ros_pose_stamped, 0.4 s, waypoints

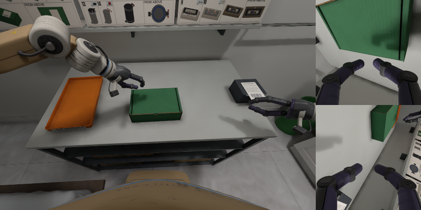R 382 -379 918, 48 76 -44, 8 46 89, 20, tips 0 -19 146, 0 18 147. L 480 84 928, 31 -50 -81, 13 86 -49, 14, tips 0 16 146, 0 -15 146. Base. Head 0 54. Camera 98 -2 1312, 59 0 -81, 0 -100 0
right_pose: {position: {x: 0.3822, y: -0.3793, z: 0.9179}, orientation: {x: 0.162, y: 0.832, z: 0.494, w: 0.193}}
right_gripper: {position: 0.0201}
right_thumb: {thumb_x: 0.0000, thumb_y: -0.0187, thumb_z: 0.1462}
right_index: {index_x: 0.0000, index_y: 0.0180, index_z: 0.1468}
left_pose: {position: {x: 0.4799, y: 0.0836, z: 0.9276}, orientation: {x: 0.020, y: 0.950, z: -0.262, w: 0.170}}
left_gripper: {position: 0.0144}
left_thumb: {thumb_x: 0.0000, thumb_y: 0.0162, thumb_z: 0.1465}
left_index: {index_x: 0.0000, index_y: -0.0148, index_z: 0.1462}
base: {forward: 0.0000, left: 0.0000, turn_left: 0.000}
head: {pan: -0.001, tilt: 0.941}

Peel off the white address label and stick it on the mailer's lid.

right_pose: {position: {x: 0.3957, y: -0.5328, z: 0.8753}, orientation: {x: 0.278, y: 0.713, z: 0.599, w: 0.236}}
right_gripper: {position: 0.0222}
right_thumb: {thumb_x: 0.0000, thumb_y: -0.0206, thumb_z: 0.1462}
right_index: {index_x: 0.0000, index_y: 0.0195, index_z: 0.1468}
left_pose: {position: {x: 0.4805, y: 0.0836, z: 0.9268}, orientation: {x: 0.019, y: 0.950, z: -0.262, w: 0.170}}
left_gripper: {position: 0.0141}
left_thumb: {thumb_x: 0.0000, thumb_y: 0.0166, thumb_z: 0.1464}
left_index: {index_x: 0.0000, index_y: -0.0142, index_z: 0.1461}
base: {forward: 0.0001, left: 0.0000, turn_left: 0.000}
head: {pan: 0.002, tilt: 0.941}
